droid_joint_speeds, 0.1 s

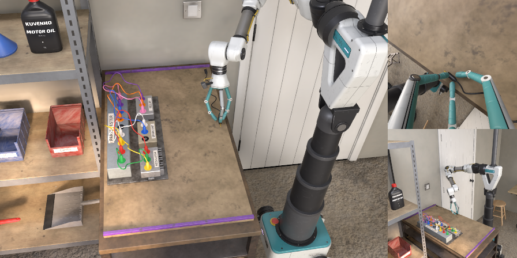R joints 69 77 -109 131 70 -49 146, 355 -257 29, 0 32 -95, -1 -95 -32, 21, tips 0 -16 198, 15 8 200, -15 8 199. Torso joints 546. Base. Camera 682 1005 1229, -12 -71 -70, -99 15 2

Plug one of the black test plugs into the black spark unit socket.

[-0.03, 0.01, 0.01, -0.02, 0.03, 0.10, -0.08, 0.88, 0.000, -0.011, 0.009, -0.016, -0.010, 0.000, 0.000, 0.000, 0.000, 0.000, 0.000, 0.000, 0.00]
